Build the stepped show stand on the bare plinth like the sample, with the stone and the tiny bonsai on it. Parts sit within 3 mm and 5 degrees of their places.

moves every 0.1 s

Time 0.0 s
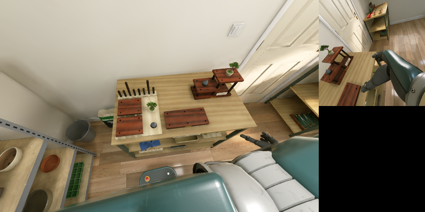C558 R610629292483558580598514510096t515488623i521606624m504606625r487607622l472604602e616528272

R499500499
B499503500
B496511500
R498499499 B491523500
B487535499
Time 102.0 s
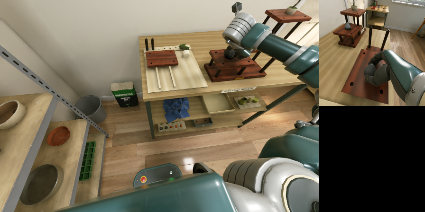C558 R591585383498586551600501503034t515520624i524568626m506571625r490543556l478542551e611548288

Rt500499500i500501500m500501500
Rt500499500i500501500m500501500
Rt500498500i500502500m500502500
Rt500498500i500502500m500503500
Rt501497500i500503500m500504501
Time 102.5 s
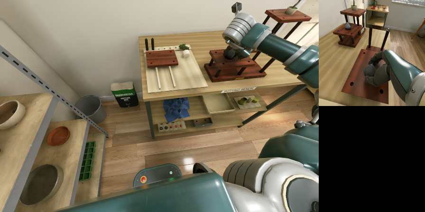C558 R591585383498586550600501503039t515517624i524570626m506573625r490543556l478542551e611548288

Rm500504500
Rt500500499i500505500m500502500r500499502l500500501
Rt500502500r500498506l501498505
R499498498t499502500r500498504l501499504
R499490493r500497504l501498506
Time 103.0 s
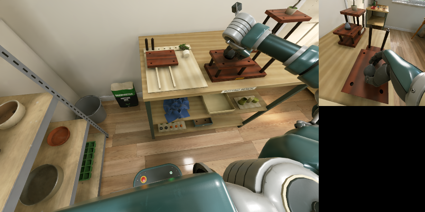C558 R591585382498586550600501503043t515518624i524575626m506576625r490541560l478540555e611548288

R499481489r500498504
R495473488501499500500l501499504
R488471491501497500500
R475475503501493501500r500500502
R462481517502489501500
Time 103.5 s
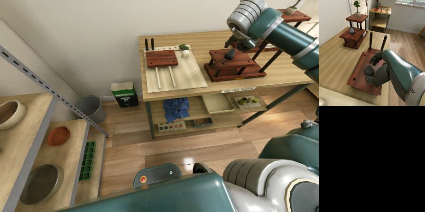C558 R584572381493585552599502510043t515518624i524576626m506576625r490539565l479539559e611546288

R454486525502487501500r500501501
R453488527503487502500r500501501
R453491526503487502500
R453494526503486501500e480494522
R452497526503486501500
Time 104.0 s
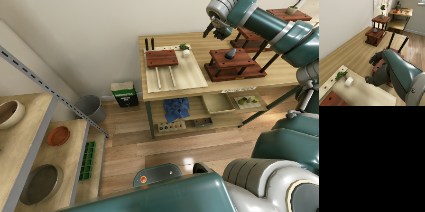C558 R559567395478583552594503535043t515518624i524576626m506576625r490540566l479539559e601542301

R452498526503486502500
R453499526503486502500
R453500527503487501500
R453502527504487501500
R452504526504486502500
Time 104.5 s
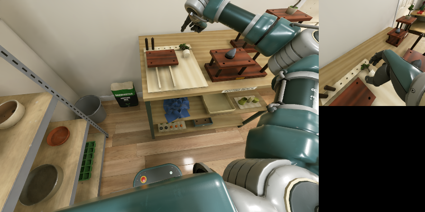C558 R533568410464579549582503557043t515518624i524576626m506576625r490540566l479539559e588542312

R454509526503486502500
R455514525503487502500
R457521524503488501500
R459527523503489501500
R461532522503489501500
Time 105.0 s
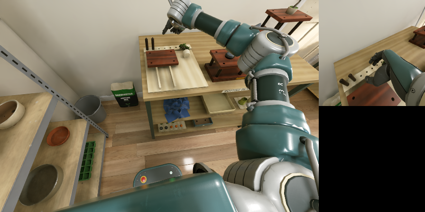C558 R510578424451576542567502574043t515518624i524576626m506576625r490540566l479539559e572547321

R463534520502489501500
R467534518502492501500
R472531516502494501500
R480525512
R487518508501499500500
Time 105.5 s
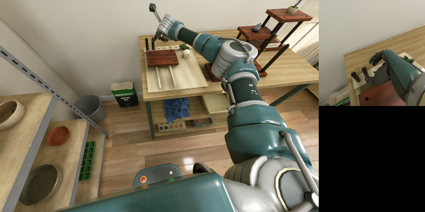C558 R495594432445575538558501582043t515518624i524576626m506576625r490540566l479539559e557555326

R493509503
hold
hold
hold
hold
R495504501t500506500i500493499m500495500
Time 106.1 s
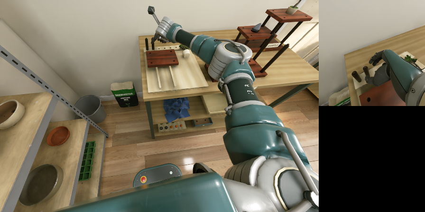C558 R494595433445574538558500582043t515518624i524575626m506576625r490540566l479539559e554557326

R492508503t500511500i500487499m500489500
R490510504t500512500i500487500m500489500
R492508503t500511500i500490500m500488500
R495504501t500503500i500496500m500495500
R498501499t500503500i500497500m500495500
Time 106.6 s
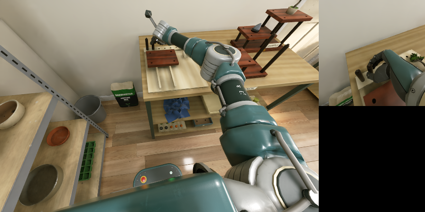C558 R490600436445575538558501582015t515531624i524561625m506561625r490540566l479539559e548559327

Rt500500499i500499500m500499500
Rt500505499i499498499m500498499r500500499
Rt501508497i499496498m500497498r500500497l500500497
Rt501508498l501500497
Rm500497499r500500497
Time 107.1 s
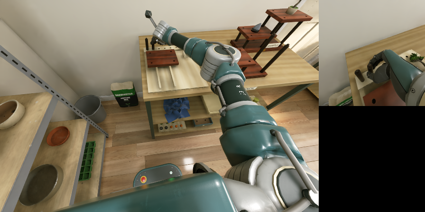C558 R490600436445575538558500582012t515532624i524559625m506560625r490540563l479539557e548559327

Rr500500497l501501497
hold
Rm500496499r500500497
Rr500500497l500500498
R500497498
R500489498r500501497l500500498
R504480497
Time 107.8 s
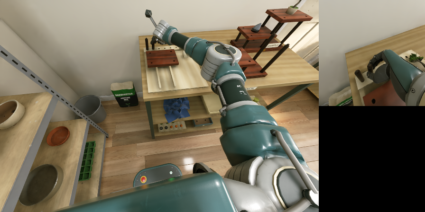C558 R490598435446575538558501582012t515532624i524559625m507560625r491540558l479540553e548558327

R519478492500502500500
R536482487500503500500t500507499r499501499l500501499
R547485483500504500500
R550485482499505499500
R551486481499505499500t500507498i500497500r500502499l500501499
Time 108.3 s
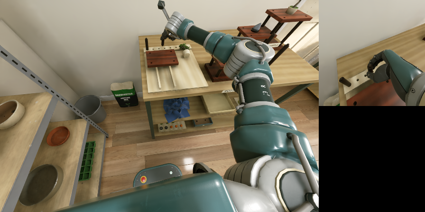C558 R509589430448575541563500578012t515532624i524559625m507560625r490541556l479541551e568553323

R550486482500504499500
R551486482500504499500
R551486482499505499500
R552486482499505500500
R551486482500505500500e534493476
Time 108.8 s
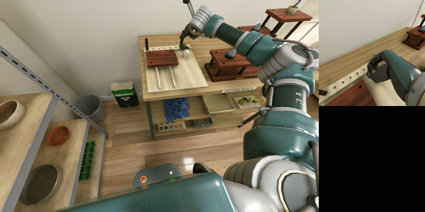C558 R537582421453576545569500572012t515532624i524559625m507560625r490543556l478542551e589550312

R552486482500505499500e530492475
R551486482499505499500
R551486482499504499500
R551485482500504499500
R551486481500505499500
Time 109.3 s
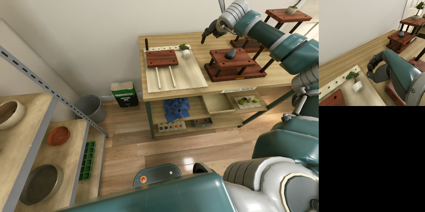C558 R565575412458576549575499566012t515532624i524559625m507560625r490543556l478542551e604548298

R551486481499505499500
R551486482499505499500
R551485483500505499500
R551486482500505499500
R551487482500505499500
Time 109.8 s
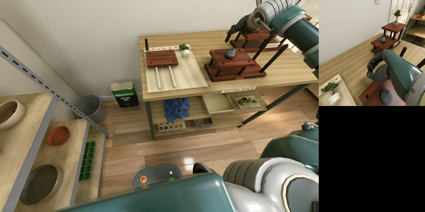C558 R593568403464577552581498558012t515532624i524559625m507560625r490543556l478542551e613547284

R547492483500505499500
R539500486500504499500
R524510491
R509515496
R500512498
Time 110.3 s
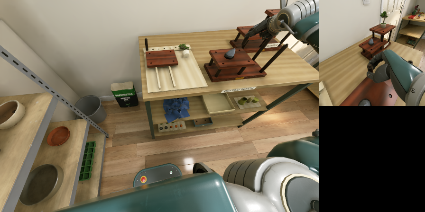C558 R610570398468578554584498554012t515532624i524559625m507560625r490543556l478542551e617548277

hold
hold
hold
R499503498
R499508498
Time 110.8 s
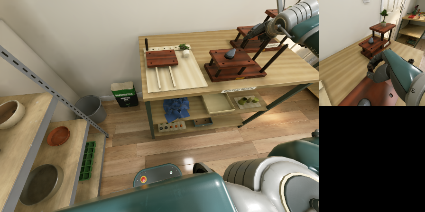C558 R610572397468578554584497554012t515532624i524559625m507560625r490543556l478542551e617549276

R499510498
R499509498
R499508498
R499508499
R499505499
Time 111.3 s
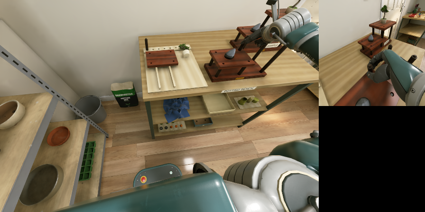C558 R610577397468578554584497554012t515533624i524559625m507560625r490543556l478542551e618549276

hold
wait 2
Rt500503499i499498499m500498499
Rt499500500i500499500m500499500
Rt500499500i500501500m500501500
Rt500498500i500502500m500502500
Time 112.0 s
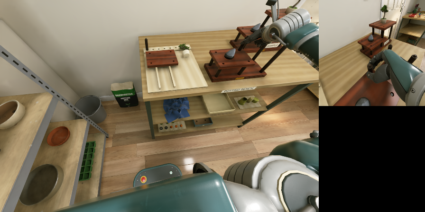C558 R610578397468578554584497554014t515531624i524560626m507561625r490543556l478542551e618549276

Rt500498500i500503500m500503500
Rt500497500i500503500m500503500
Rt500492500i500510500m500509500r500498504l500499503
Rt500488500i500513500m500513500
Rt500490500r500498507l501498506
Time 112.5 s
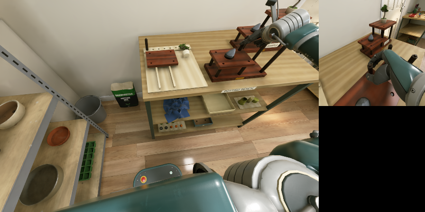C558 R610578397468578554584497554031t515524624i524569625m507570625r490541558l478541553e618549276

Rl500499503
Rr500500503
Rr500500502l500500502
Rr500500502
hold
R501494496r500500502l500500502
